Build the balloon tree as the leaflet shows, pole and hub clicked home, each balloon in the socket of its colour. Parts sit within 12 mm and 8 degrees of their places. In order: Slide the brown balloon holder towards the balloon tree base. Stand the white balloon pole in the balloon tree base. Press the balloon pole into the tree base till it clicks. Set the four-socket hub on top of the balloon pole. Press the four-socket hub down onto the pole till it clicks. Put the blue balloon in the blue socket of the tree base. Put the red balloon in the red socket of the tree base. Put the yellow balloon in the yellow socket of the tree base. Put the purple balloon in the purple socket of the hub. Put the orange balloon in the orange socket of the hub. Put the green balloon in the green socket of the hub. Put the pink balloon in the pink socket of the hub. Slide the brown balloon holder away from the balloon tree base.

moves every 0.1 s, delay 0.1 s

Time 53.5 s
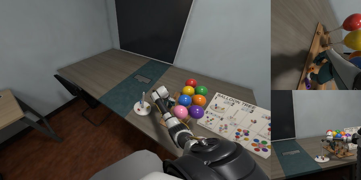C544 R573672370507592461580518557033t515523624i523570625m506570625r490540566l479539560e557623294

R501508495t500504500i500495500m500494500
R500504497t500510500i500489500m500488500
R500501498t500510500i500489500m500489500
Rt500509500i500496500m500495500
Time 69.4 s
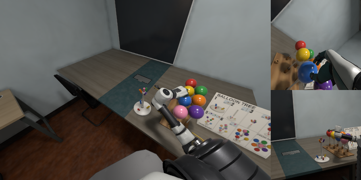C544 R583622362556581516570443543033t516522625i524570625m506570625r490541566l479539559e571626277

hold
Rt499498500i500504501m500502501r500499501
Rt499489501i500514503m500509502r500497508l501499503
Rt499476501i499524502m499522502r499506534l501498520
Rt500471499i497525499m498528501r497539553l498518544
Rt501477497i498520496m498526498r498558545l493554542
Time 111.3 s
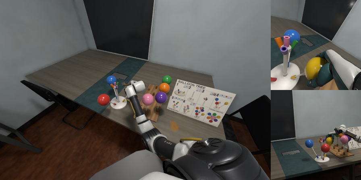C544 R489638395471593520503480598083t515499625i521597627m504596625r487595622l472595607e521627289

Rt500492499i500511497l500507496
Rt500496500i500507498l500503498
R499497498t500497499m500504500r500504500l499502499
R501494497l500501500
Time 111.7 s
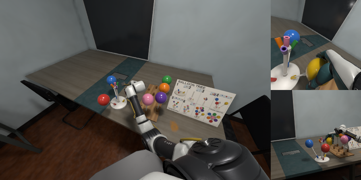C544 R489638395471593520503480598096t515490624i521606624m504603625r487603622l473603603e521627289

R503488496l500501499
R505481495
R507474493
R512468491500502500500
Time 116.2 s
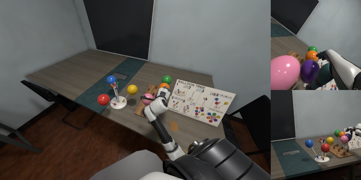C544 R546626365520587546536450579096t515488623i521606624m504606625r487607622l472604602e557635260

R504519511
R504521511
R503519510t500510501i500495501m500494500r500494500l500496503
R502514508i500489501m500488500r500488500l500492505
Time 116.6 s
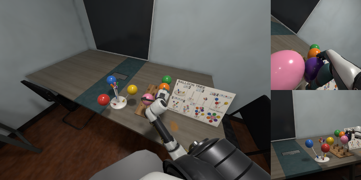C544 R548634370520587545536450579096t515489623i521605624m504606625r487606622l472604602e560634260

R501509505t500509501i500493501
R501504503t500502500i500501500m501500500r500495500l500497501
Rt500507501i500500501m501501500r500498500l500498501
Rt500511501i500495501m501500500
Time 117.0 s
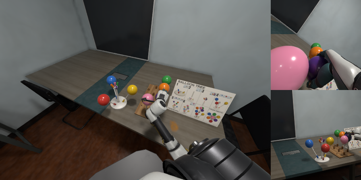C544 R549638372520587545536450579087t515497624i521600625m504598625r487596621l472596607e561634261

Rt500513501i500491501m500497500
R499499500
Rt499513501i500493501m500496500r500497500l500498501
hold
Rt500513501
Rr500497500
hold
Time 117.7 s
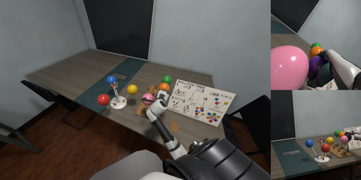C544 R549638372520587545536451579081t515501624i521595626m504597625r487595621l472593608e561634261

hold
R499493500t499509500i499497500m500498500r500497501
R499486500t499507500i499498500m500499500
R499477500t499506500i499499500
R499471500t500504501i500500501r501500500
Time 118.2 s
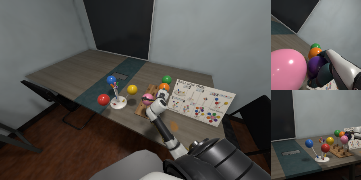C544 R549635372520587545536451579080t515501624i521595626m504596625r487594622l472593608e561634262

R497466501501498499500t500503501i500501500m500500501
R495464502501496499500t500502501m500501500
R489463505502490498500t500503500i500498500
R483462508504485498500
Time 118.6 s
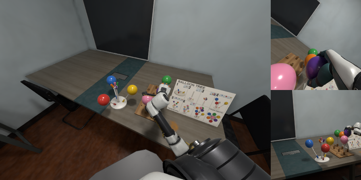C544 R548621373519586547532449580081t515501625i521596626m504597626r488594622l472593608e562632268

R480464509505482498500i500499500m500499500r500499500
R478467509505481497500t500504500i500498500
R477470508505481497500m500498500
R475472507505481498500l500499500
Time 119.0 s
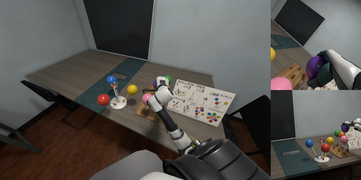C544 R539608377509582556509443582080t515501624i521595626m504597625r488595622l472593608e566629274

R474474506505481498500i500499500
R473474505505481498500t500503500m500499500
R472475503505481498500t500502500i499500500
R471476502505481498500
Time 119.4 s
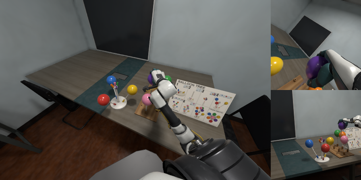C544 R528597380495578562485438577080t515501624i521595625m504597625r488595622l472592608e570626280

R471477500505481498500
R471477499505481498500i501500500
R471478498505481498500
R470479497506481499500
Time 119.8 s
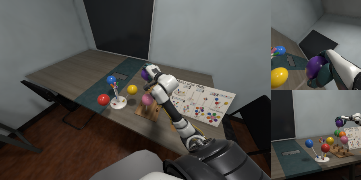C544 R516588380481574564464434566080t515501624i521596625m504597625r488594622l472592608e571622286

R472481496505481499500
R473481495505481499500m499500500
R473482493505481499500
R473485492505482499500m500499500
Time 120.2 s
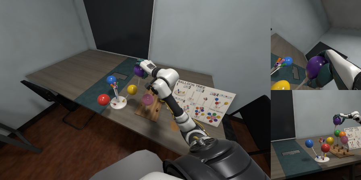C544 R505580378465570562447430548081t515501624i521596625m504597625r488594622l472592608e572619292

R472486490505481499500i499500500m501499500
R471488488505481500500
R470490486505481500500r499500500
R469494485505481500500i500499500
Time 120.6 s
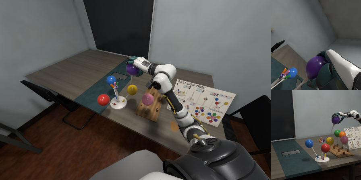C544 R493575374450566556436428527081t515501624i521596625m504597625r488595622l472592608e570616297

R467496483505481499500
R466499483505481499500t500502500r500499500
R468502485505483500500
R472507489504486500500
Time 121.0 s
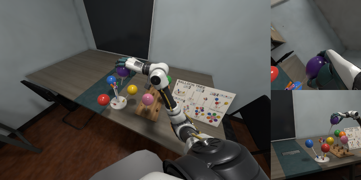C544 R479574367437563545431428503081t515501624i521595625m504597625r487595622l472592608e561617301

R480510495502491500500
R488513500
R494510502500499500500
R497506502
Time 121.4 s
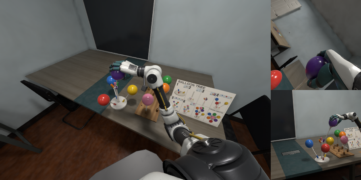C544 R472580366432562540431428494081t515501624i521595625m504597625r487595622l472592608e552620301

R498502500r501499500
hold
R499499499
hold
Rt500502501
hold
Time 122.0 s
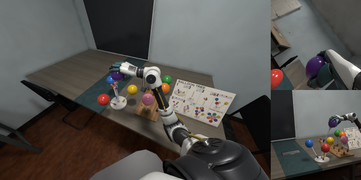C544 R472581367432562540431428494081t515501624i521595625m504597625r488595622l472592608e551621300

hold
hold
R499498497t500504500r500499500
Rt500505500i500499500
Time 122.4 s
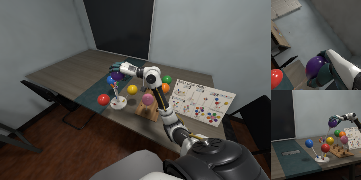C544 R472581367432562540431428494081t515500624i521595625m504597625r488595622l472592608e551621300

Rt500505500
Rt500504500
Rt499503500r500499500
hold
R500499498t500502500
